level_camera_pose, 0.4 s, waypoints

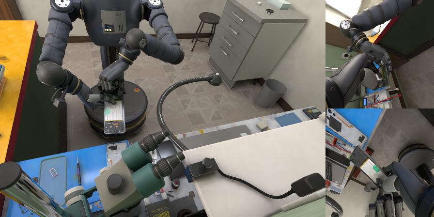R -115 535 489, 96 14 25, -15 99 0, 1, tips 19 52 119, 23 68 128, 2 68 125, -11 63 122, -30 65 111. L -121 519 514, 12 95 -30, 88 3 46, 25, tips 15 -22 124, 21 -82 125, 6 -44 74, -10 -40 66, -21 -39 60. Camera 1427, 11 74 66, 99 -14 0
R471634372596514525485599500001t500500500i500500500m500500500r500500500l500500500 L470630378512595470588503546025t500500500i500500500m500500500r500500500l500500500

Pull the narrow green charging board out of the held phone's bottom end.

R471634372596514525485599500000t501519487i498480495m501502501r497510497l500500499 Lr499500500l501500500
